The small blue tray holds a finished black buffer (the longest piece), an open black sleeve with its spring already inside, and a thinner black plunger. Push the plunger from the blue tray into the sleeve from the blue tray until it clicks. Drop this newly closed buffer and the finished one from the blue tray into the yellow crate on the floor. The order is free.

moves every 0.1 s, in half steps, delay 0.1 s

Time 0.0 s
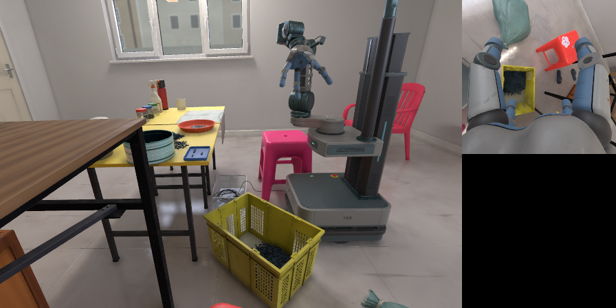C521 R574517483507575435401500489160t500407658i593500658m500593658r407500658e599485582

hold
R500496500
R500484500e500484500
R500470500e500468500
R500456500e500458500
R500448500e496458496
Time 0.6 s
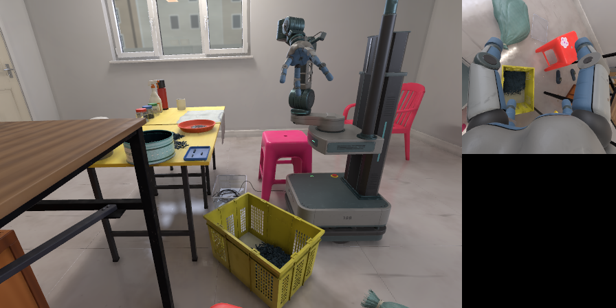C521 R574512483507575435401500489160t500407658i593500658m500593658r407500658e599481582

R500448500e496458494
R500456500e498458498
R500460500e500458500
R500460500e502458502
R500458500e500458500
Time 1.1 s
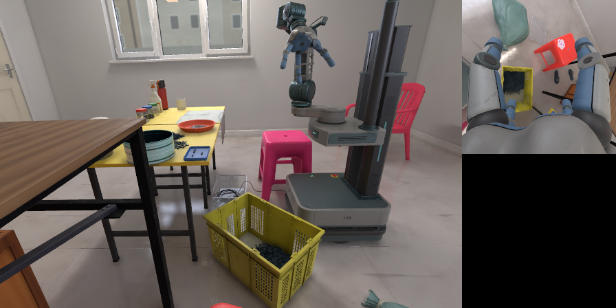C521 R574499483507575435401500489160t500407658i593500658m500593658r407500658e599470581

R500458500e500458500
R500458500e500458500
R500460500e500458500
R500468500e504458504
R500480500e506468506
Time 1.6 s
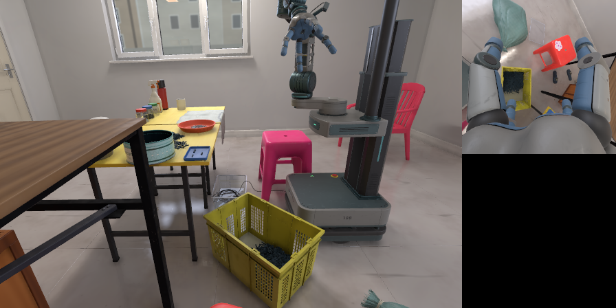C521 R574489483507575435401500489160t500407658i593500658m500593658r407500658e599459581

hold
hold
hold
hold
hold
Ri502500499r498500499
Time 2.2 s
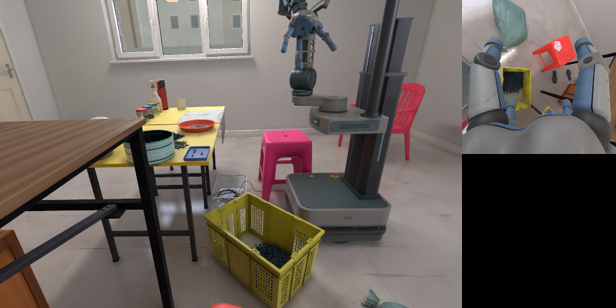C521 R574487483507575435401500489160t500407658i593500658m500593658r407500658e599455582

Ri510500495r490500495
Ri519500490r481500490
Ri519500490r481500490
Ri520500487r480500487
Ri514500490r486500490
hold
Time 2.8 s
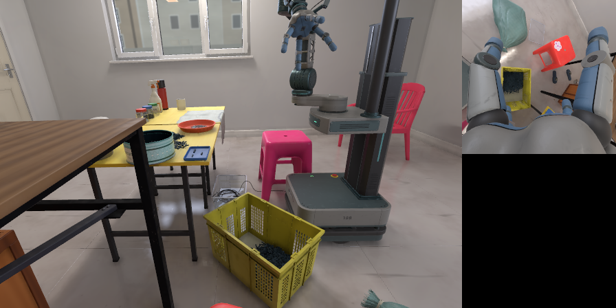C521 R574487483507575435401500489160t500407658i614500647m500593658r386500647e599455582

Ri506500495r494500495
hold
R490506500502496506500t500512500m500488500
R470516501507488516500
R444532502513478531500t500511500m500489500
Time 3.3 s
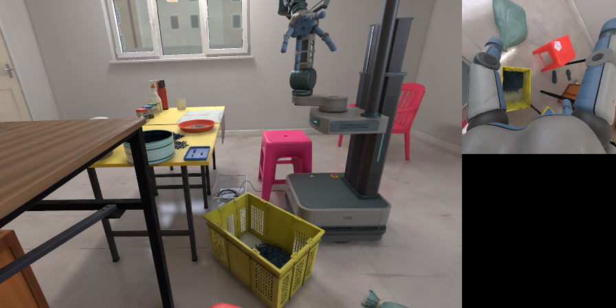C521 R573487483507576435401499488160t500409658i623500639m500591658r377500639e599455582

R416546502520468547500t500510499m500490499
R400556502526462555500t500511500m500490500
R394562503529460557500t500511500m500489500
R392568505530460555500t500512500m500489500
R390572507532460551500t500511500m500489500
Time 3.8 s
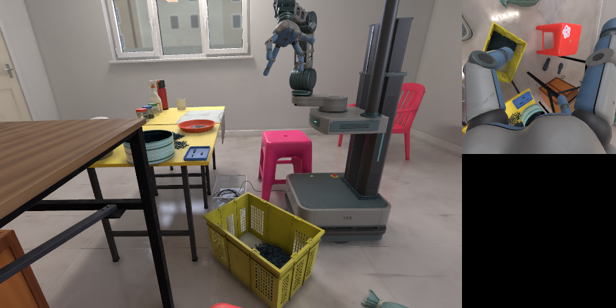C521 R551500484491586450417466457126t500429658i624500638m500573658r376500638e595455575

R390578505536460546500t500511500m500489500
R390580505538462544500t500512500m500489500
R392582505538464540500t500512500m500489500
R392582505536466538500t500512500m500489500
R394584505536470534500t500512489m500488499
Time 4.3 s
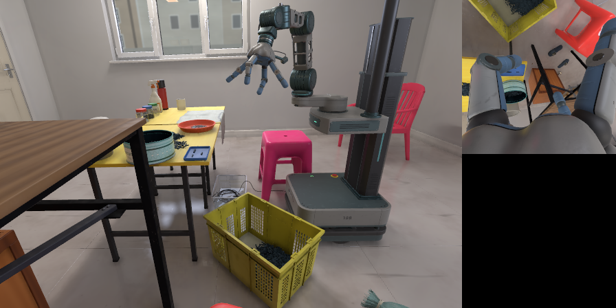C521 R522521485470591471457460419092t500446658i624500638m500558658r376500638e587457560

R396588505533478529500t500512480m500488492
R396590503533482525500t500513472m500488483e443550428
R396590505533486521500t500511480m500488475e441558427
R398590505531486521500t500511488m500488476
R400590502529486521500t500510496m500489484
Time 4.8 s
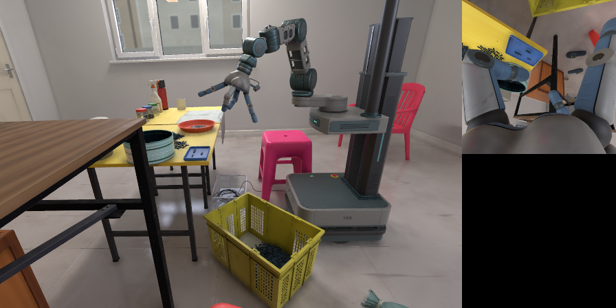C521 R493544487454588490484481403054t500467631i624500638m500539644r376500638e572468542

R412578504527488519500t500506499m500489492
R432558503521492515500t500505500m500491497
R460534500512496509500
Rt500502499m500498498
R496500500t500504497i498500502m500495496r502500502
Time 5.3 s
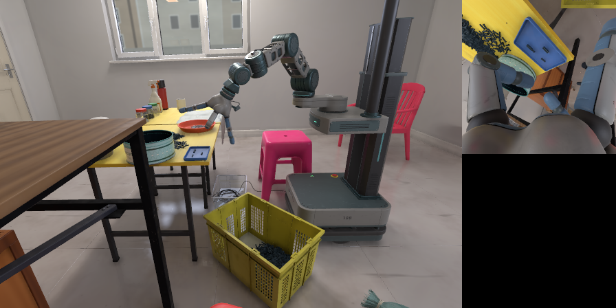C521 R473562488444583503494500400028t500477628i624500638m500524628r376500638e561483527

Rt500499500i500500499m500499500r500500499
Rt500499501
R486500497498496506500
R462500490499492512500
R429500483499486522500
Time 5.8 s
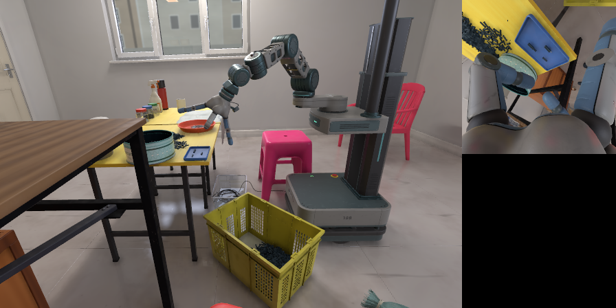C521 R472562488442581502495500400026t500478627i624500638m500523627r376500638e561483527

R399500474499478532500
R393502477498478534500
R409510480497482530500
R443512484499486520500
R474514493
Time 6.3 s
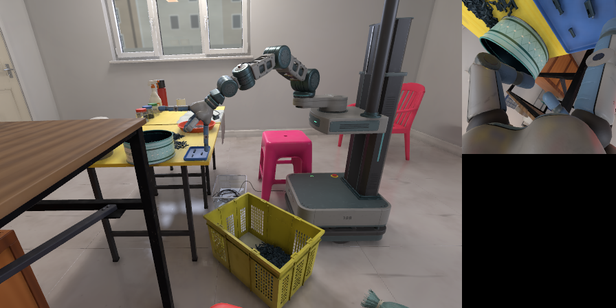C521 R448563482425565491511500401026t500477628i624500638m500523627r376500638e552495525

R492514498498498504500
R500514500
R500512502
R500506502
R500504500
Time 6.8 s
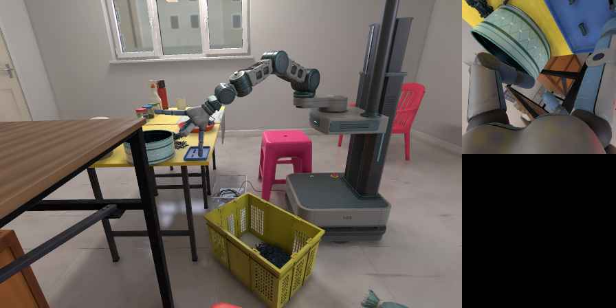C521 R445566481422562489514500401026t500477628i624500638m500523627r376500638e550499525

R500504500i501500499
hold
R500504500i502500498
hold
hold
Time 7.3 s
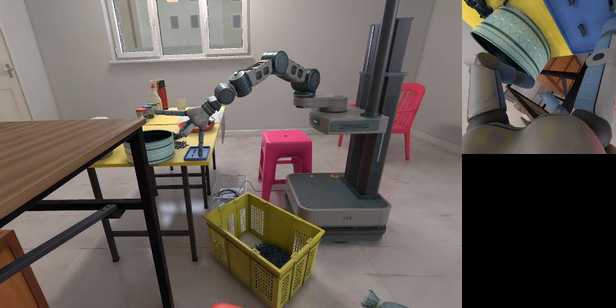C521 R445566481422562488514500401026t500477628i624500638m500523627r376500638e550499525

hold
hold
Ri503500497
hold
hold
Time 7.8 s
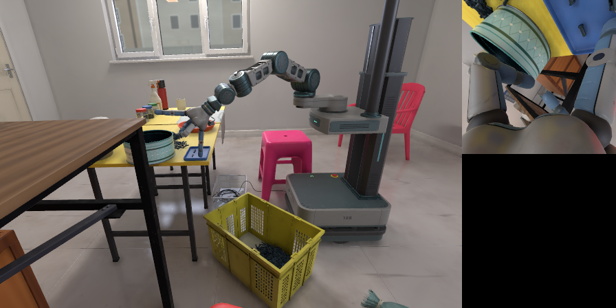C521 R445566481422562488514500401026t500477628i624500638m500523627r376500638e550499525

R500500500
R502498502i503500497
R500498506
R500498508i500500499
R500500508i498500502
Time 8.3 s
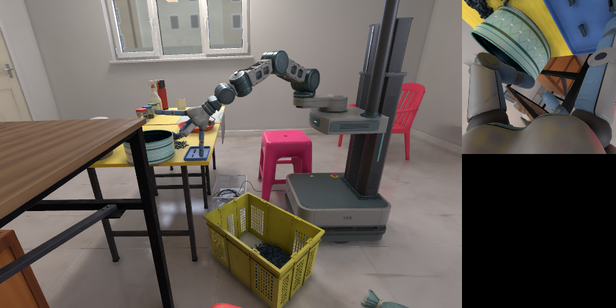C521 R445566482422562489514500401026t500477628i627500636m500523627r376500638e550499525

R500500506
R500500506i498500502
R500500504
R500500504
hold
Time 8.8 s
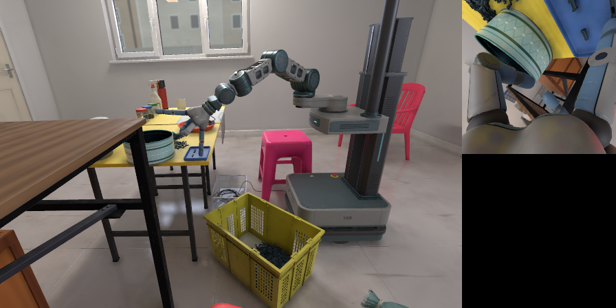C521 R445566483422562488514500401026t500477628i624500638m500523627r376500638e550498526

hold
hold
R500488494
R499478484
R500478456
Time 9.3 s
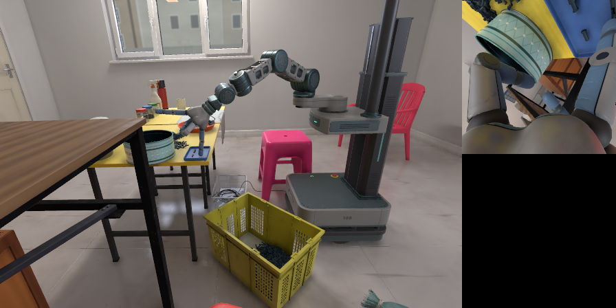C521 R445565483422562489514500401026t500477628i624500638m500523627r376500638e550497526

R499486434
R499500432
R500510448
R499518472
R500518492
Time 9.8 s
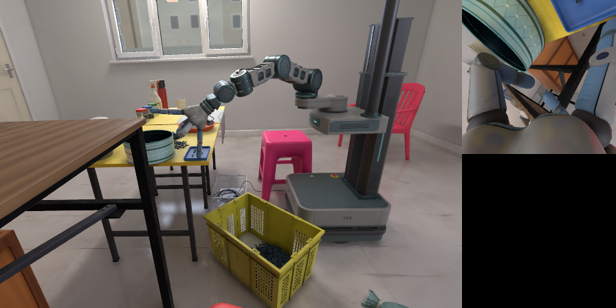C521 R445563469422562489514500401026t500477628i624500638m500523627r376500638e551504516

R500510506
R502504510
R504502508
R506500508
R508498510
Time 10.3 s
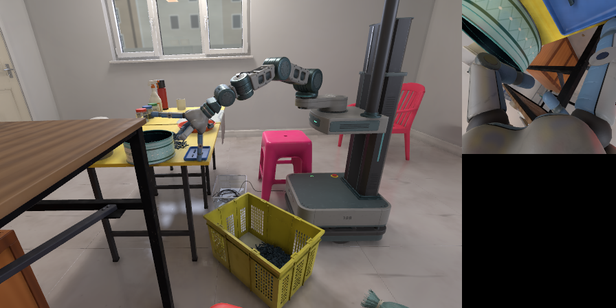C521 R445566469422562489514500401026t500477628i624500638m500523627r376500638e551505515

R511500514
R511500514
R509498514e503492516
R511500514
R511502516
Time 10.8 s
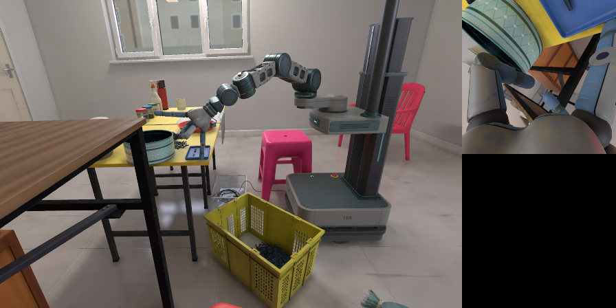C521 R448566472422562488514500401026t500477628i624500638m500523627r376500638e552501519

R513500513
R513498513
R511500514
R511500514
R511500514
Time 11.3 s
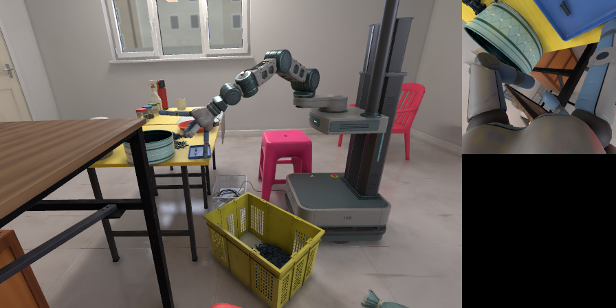C521 R451566476422562488514500401026t500477628i624500638m500523627r376500638e553498522

R511500514
R509500514
R508500510
R506498508
R506500510
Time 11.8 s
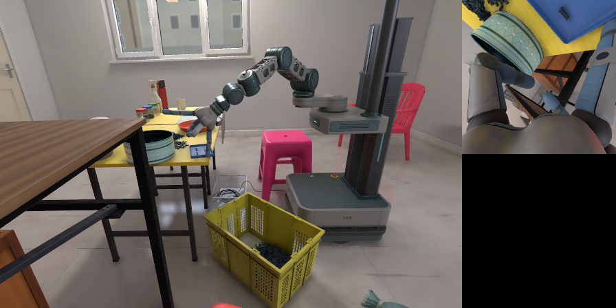C521 R453566479422562488514500401026t500477628i624500638m500523627r376500638e555495525

hold
R504500502
R502500502
hold
hold
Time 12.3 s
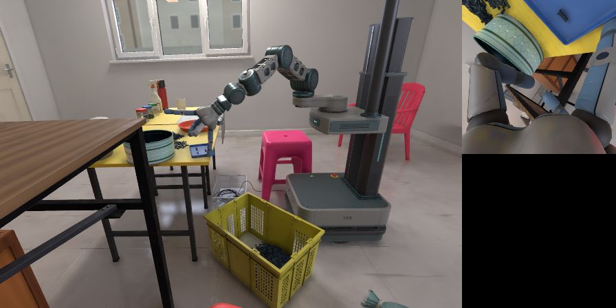C521 R454566481422562488514500401026t500477628i624500638m500523627r376500638e555493526

hold
hold
hold
R496488498
R490480498
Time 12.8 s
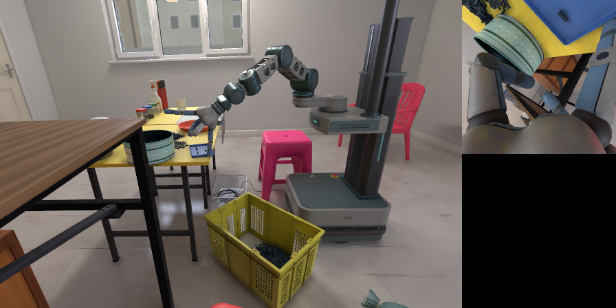C521 R454566481422562489514500401026t500477628i624500638m500523627r376500638e555493526

R470482509
R449488522
R435496535
R436500537
R453508528
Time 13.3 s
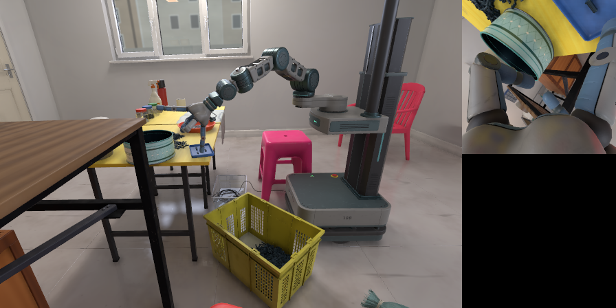C521 R445563485422562489514500401026t500477628i624500638m500523627r376500638e551496528

R473514515
R494516506
R508512506
R518504505
R520502507
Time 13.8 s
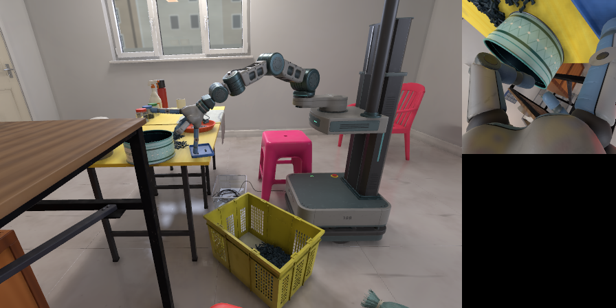C521 R439566489422562488515500401026t500477628i624500638m500523627r376500638e547500530

R518500503
R516500503
R512500501
R508500502
hold
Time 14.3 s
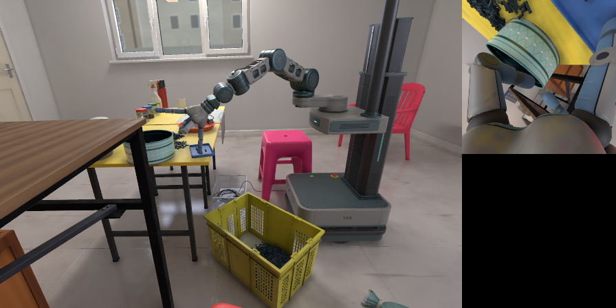C521 R443566490422562488515500401026t500477628i624500638m500523627r376500638e549496531

hold
hold
R502500500
R504500502
R504500502
R504498502
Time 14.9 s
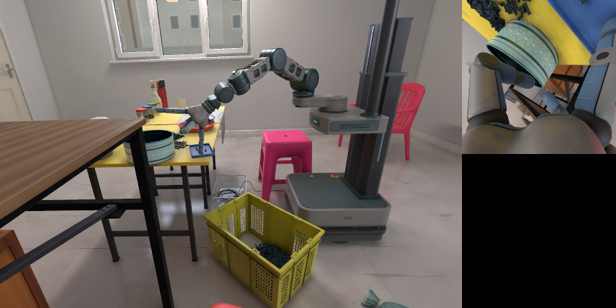C521 R444566490422562488514500401026t500477628i624500638m500523627r376500638e550496532

R500488500
R492480504
R475482525
R462490546
R457498560
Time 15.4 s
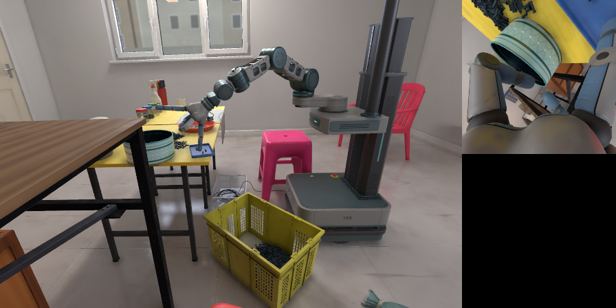C521 R442563492422562489514500401026t500477628i624500638m500523627r376500638e549495533

R462504554
R476512535
R493520516
R508514504
R518506503
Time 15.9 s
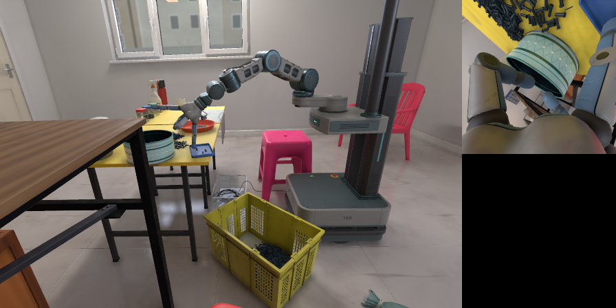C521 R434565504422562489514500401026t500477628i624500638m500523627r376500638e544497540

R522500505
R520500507
R516500505
R512500503
R508500500
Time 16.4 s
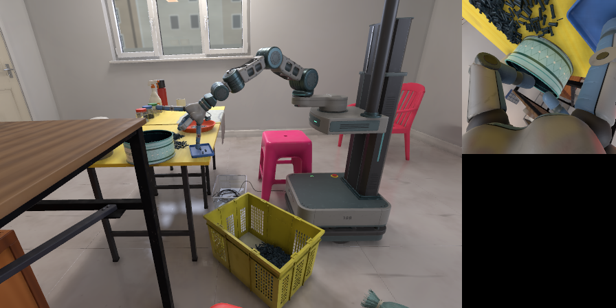C521 R439566505422562488514500401026t500477628i624500638m500523627r376500638e547493541

R506500502
hold
hold
hold
hold
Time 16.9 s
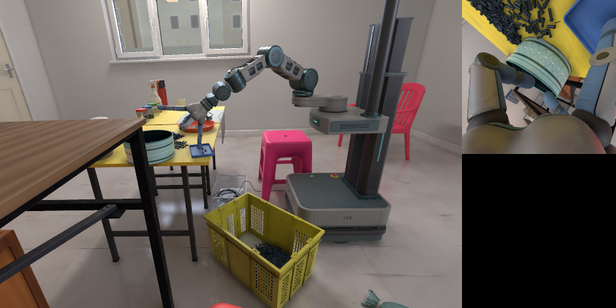C521 R440566505422562489514500401026t500477628i624500638m500523627r376500638e548492541

R498492498
R498482498500502500500
R508482502500512494500
R522490505497522486500e511494483
R540504506495536478500
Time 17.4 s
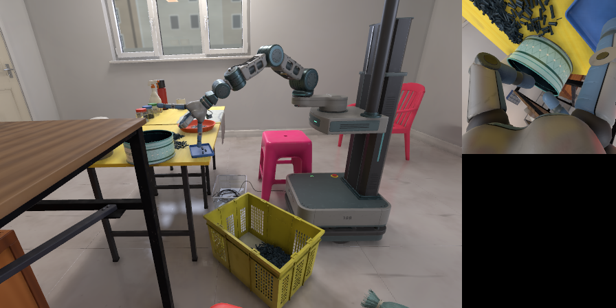C521 R441564505423563491511499401026t500477628i624500638m500523627r376500638e548491540

R554518510495548470500
R560530507495552468500
R559542511495550468500
R553564512495546472500
R546584510497540476500
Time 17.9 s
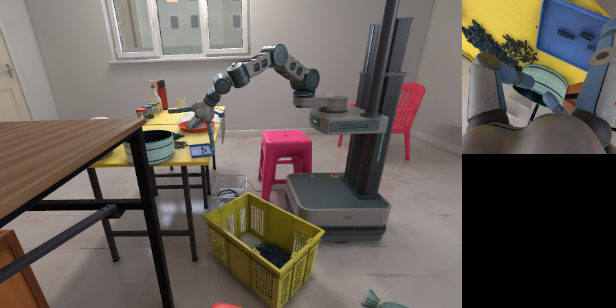C521 R455569508442580514471496404026t500477628i624500638m500523627r376500638e550493530

R536578508497530480500
R524558507497522486500
R512530503
R504512500
R500500502500500500500
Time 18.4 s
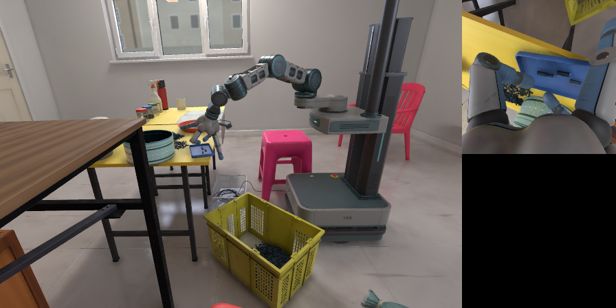C521 R463586510460588524448500415026t500477628i624500638m500523627r376500638e547503523

hold
R500502500500500498500
R498512500494500490500
R496524502489498482500
R496532506487498481500
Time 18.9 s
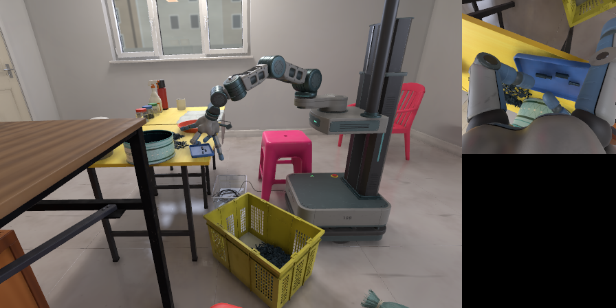C521 R464587510462590523448500415026t500477628i624500638m500523627r376500638e546504524

R498530504489498482500
R498524502493498488500
R498516500
hold
Rm500500501
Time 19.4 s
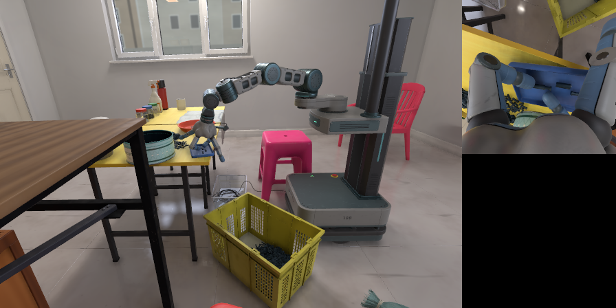C521 R463594511474595516449500414026t500478627i624500638m500523627r376500638e542510527

R500506500t500504501m500496501
hold
Rt500504501m500496501
Rt500504501m500496501
Rt500504501m500496501
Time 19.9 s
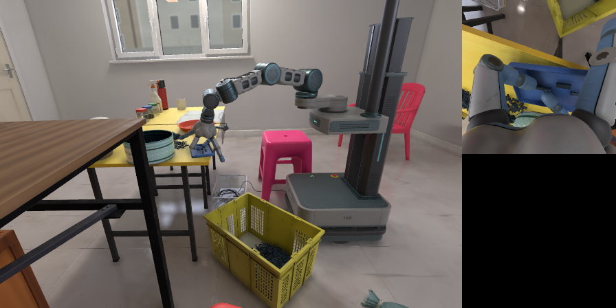C521 R463594511474595516449500414018t500482627i624500638m500519627r376500638e542510527

Rt500504501m500496501
Rt500504501m500496501
Rt500504501m500496501
Rt500504501m500496501
Rt500500501m500501501
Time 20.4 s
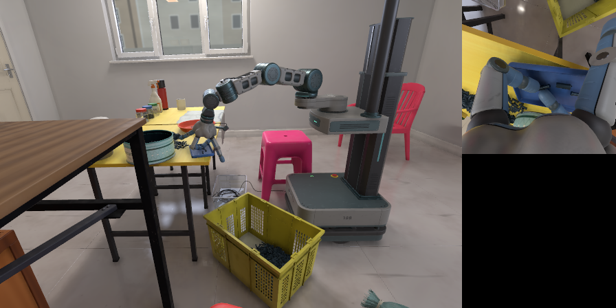C521 R463594511474595516449500414004t500489627i624500638m500512626r376500638e542510527

Rt500499500i499500501m500500499r501500501
Rt500500499i494500505m500498498r504500504
Ri493500506r506500506
R500498502i493500506r507500506
R500494500i493500505r506500505
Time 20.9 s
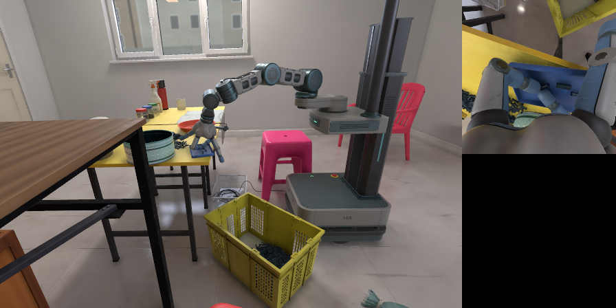C521 R463594511474595516449500414002t500490626i620500642m500511626r379500641e542510527

R502490500t500501500i493500505
R502484500500500502500i493500505m500499500r503500503
R502476500504500508500i494500504m500500501
R504472498507500512500r500500499
R504482496506500508500i499500501
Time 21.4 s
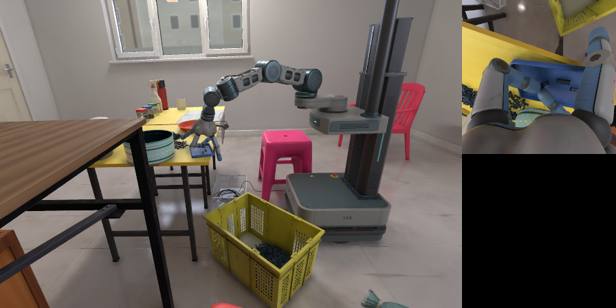C521 R463591511471594517449500414001t500490626i610500649m500510626r386500646e543507527

Ri501500499r498500498
Ri502500499
hold
R504498498500500502500
R518496491500498502500m500499499
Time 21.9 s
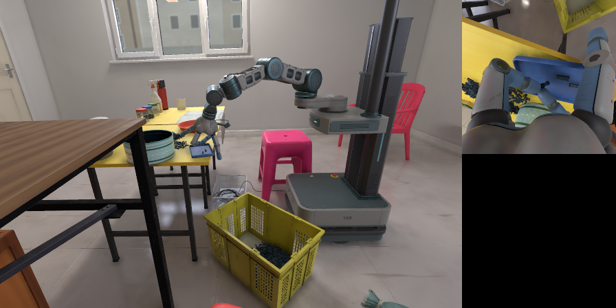C521 R464589510468593519449500414001t500490626i610500649m500511627r384500645e545505526

R537494484502494504500
R567494479505484512500i501500499e547438514
R595496474507472520500
R613500477509462526500
R617512475511458528500
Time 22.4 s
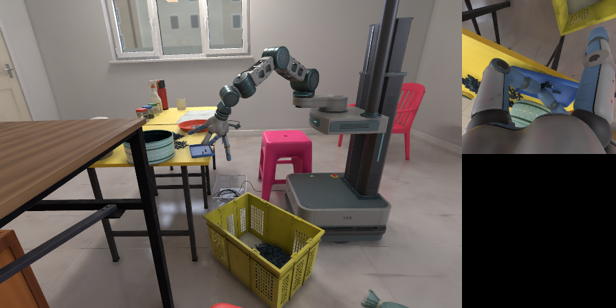C521 R477587506458589518459499409001t500490626i611500648m500511627r384500645e554492528

R605536471509460524500
R587564466505466518500
R570592457502470510500
R562608453502474506500
R558616451500474504500
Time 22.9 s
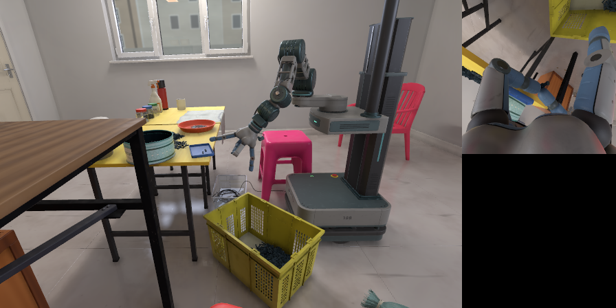C521 R501599497437577504492499400001t500490626i612500648m500511627r384500645e569490521

R556614451500474504500i499500501
R554612452500476504500t500501500i497500502m500498499r501500500
R552608454500478504500i495500503m500498498r502500501e528598457
R542586464500482502500i494500503m500497498r503500503
R529558477498486502500t500502498i493500504r507500505
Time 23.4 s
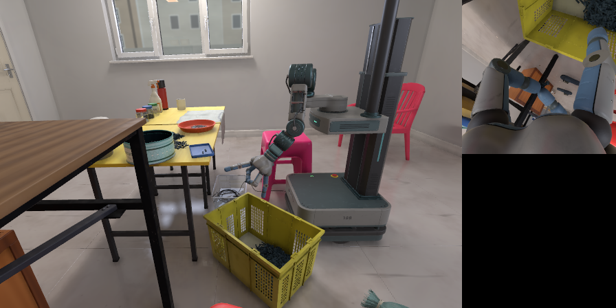C521 R516629484434575491515500401001t500490627i609500649m500510627r385500645e576515505

R515530487i493500504r507500505
Rt500502499m500498499r505500503
Rt500501499i501500500m500499499
Ri506500497
Rt500501499i505500497m500499499
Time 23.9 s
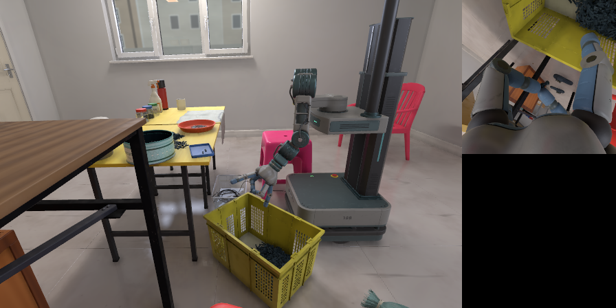C521 R520637480434574486521500402001t500491627i602500654m500510627r392500650e579523503

Rt500501500i499500500
Rt500499500i496500502m500501500
Rt500496500m500503500
Rt500494500m500506500
Rt500490500i510500494m500509500r492500495
